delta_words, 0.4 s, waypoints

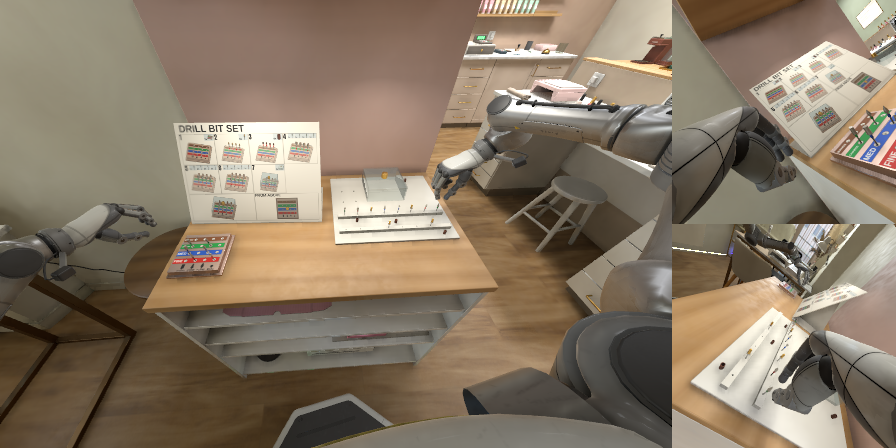R 338 439 562, -7 100 0, -100 -7 -6, 3, tips 16 36 134, 17 64 135, 7 47 80, -11 43 72. L -518 442 423, 21 82 53, -30 57 -76, 15, tips 16 -35 134, 24 -66 136, 6 -66 135, -11 -67 131. Base. Head -14 45. Camera 518, 0 71 70, 100 0 0

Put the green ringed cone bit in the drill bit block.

R left 4 down 27 near 5 open 1t500498500i500502500m500500500r500500500 L right 0 close 1t500501501i500500500m500500501r500499500 B500500500 E501500
